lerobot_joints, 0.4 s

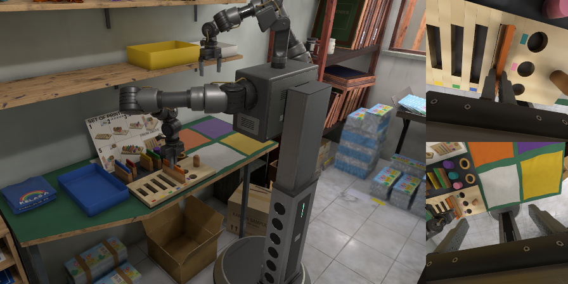R joints 153 -8 -134 95 -26 57 -158, 457 7 490, 0 0 -100, 0 -100 0, 110. L joints 90 51 -123 127 -62 -19 -17, 366 333 94, 0 0 -100, 3 -100 0, 7. Torso joints 819. Base. Camera -699 1100 895, 64 -62 -46, -69 -72 2
{"right_j1.pos": 153.2, "right_j2.pos": -8.0, "right_j3.pos": -134.3, "right_j4.pos": 95.4, "right_j5.pos": -26.0, "right_j6.pos": 57.4, "right_j7.pos": -157.7, "right_grip.pos": 100, "left_j1.pos": 90.2, "left_j2.pos": 50.7, "left_j3.pos": -123.2, "left_j4.pos": 126.7, "left_j5.pos": -62.4, "left_j6.pos": -18.9, "left_j7.pos": -17.3, "left_grip.pos": 7, "t1.pos": 818.8, "forward.pos": 0.0, "left.pos": 0.0, "turn_left.pos": 0.0}

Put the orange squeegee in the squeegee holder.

{"right_j1.pos": 153.2, "right_j2.pos": -7.9, "right_j3.pos": -134.3, "right_j4.pos": 95.4, "right_j5.pos": -26.0, "right_j6.pos": 57.4, "right_j7.pos": -157.7, "right_grip.pos": 100, "left_j1.pos": 88.7, "left_j2.pos": 50.5, "left_j3.pos": -123.3, "left_j4.pos": 125.7, "left_j5.pos": -61.6, "left_j6.pos": -19.9, "left_j7.pos": -18.2, "left_grip.pos": 0, "t1.pos": 818.9, "forward.pos": 0.0, "left.pos": 0.0, "turn_left.pos": 0.0}
